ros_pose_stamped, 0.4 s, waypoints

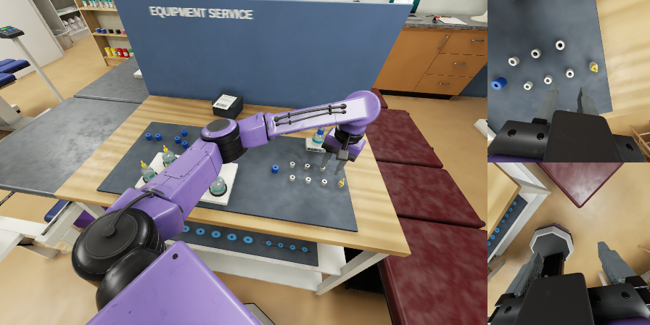R 401 -301 212, 0 0 -100, -8 -100 0, 94. L 599 107 104, 0 0 -100, 4 -100 0, 34. Base. Head 41 48. Camera 110 51 571, 51 44 -74, 65 -76 0
right_pose: {position: {x: 0.4009, y: -0.3007, z: 0.2121}, orientation: {x: 0.999, y: -0.038, z: -0.001, w: 0.002}}
right_gripper: {position: 0.0940}
left_pose: {position: {x: 0.5990, y: 0.1073, z: 0.1036}, orientation: {x: -1.000, y: -0.021, z: -0.002, w: 0.002}}
left_gripper: {position: 0.0340}
base: {forward: 0.0000, left: 0.0000, turn_left: 0.000}
head: {pan: 0.712, tilt: 0.833}

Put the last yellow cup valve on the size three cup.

right_pose: {position: {x: 0.4006, y: -0.3011, z: 0.2123}, orientation: {x: 0.999, y: -0.034, z: -0.001, w: -0.002}}
left_pose: {position: {x: 0.6308, y: 0.0581, z: 0.0836}, orientation: {x: -1.000, y: -0.012, z: -0.002, w: 0.002}}
base: {forward: 0.0002, left: -0.0001, turn_left: -0.001}
